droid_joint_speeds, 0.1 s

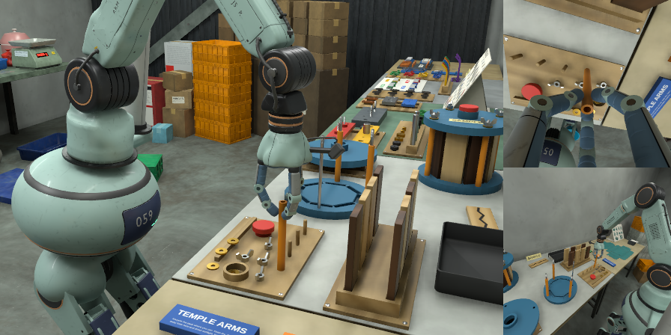R joints 12 21 111 3 41 92, 425 -94 134, -1 0 -100, -27 -96 0, 12, tips 0 -14 147, 13 7 147, -12 7 147. Torso joints 271. Base. Camera 698 -905 516, -36 87 -33, 92 38 0

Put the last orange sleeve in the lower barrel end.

[0.00, 0.00, 0.00, 0.00, 0.00, 0.00, 1.00, 0.000, 0.000, 0.000, 0.000, 0.000, 0.000, -0.001, 0.000, -0.015, 0.000, 0.000, 0.000, 0.00]
